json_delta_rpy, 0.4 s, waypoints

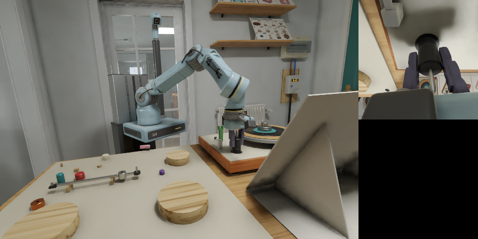R 679 -43 86, 0 0 -100, 30 95 0, 29. Base. Camera 968 -548 287, -73 65 -19, 67 74 -5

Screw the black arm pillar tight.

{"arm": {"position": {"x": 0.3, "y": -0.1, "z": 0.0}, "rotation": {"roll": 0.0, "pitch": 0.0, "yaw": -2.2}, "grip": 0.54}, "base": {"forward": -0.2, "left": -0.4, "turn_left": 0.0}}
